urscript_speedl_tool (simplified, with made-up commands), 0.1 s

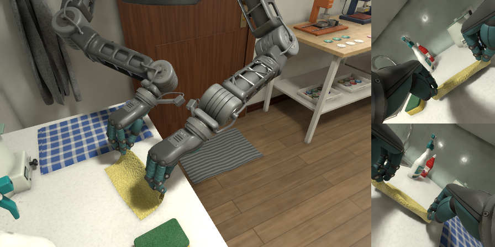R -185 442 472, -27 93 -25, -68 -36 -64, 0, tips 16 37 125, 22 49 125, 4 47 125, -13 47 122. L -79 438 356, -29 93 -23, 74 37 56, 0, tips 15 -41 123, 21 -55 125, 4 -54 124, -13 -50 122. Base. Camera 1407, -2 61 79, 100 4 0

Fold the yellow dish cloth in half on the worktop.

right: speedl(in_tool([0.008, -0.127, 0.020, -0.10, 0.00, 0.00]), a=5)
right: rq_move(255)
right: set_thumb([0.000, 0.000, 0.000])
right: set_index([0.000, 0.000, 0.000])
right: set_middle([0.000, 0.000, 0.000])
right: set_ring([0.000, 0.000, 0.000])
left: speedl(in_tool([0.008, 0.138, 0.031, 0.05, 0.00, 0.00]), a=5)
left: rq_move(255)
left: set_thumb([0.000, 0.000, 0.000])
left: set_index([0.000, 0.000, 0.000])
left: set_middle([0.000, 0.000, 0.000])
left: set_ring([0.000, 0.000, 0.000])
set_base([0.000, 0.000, 0.00])
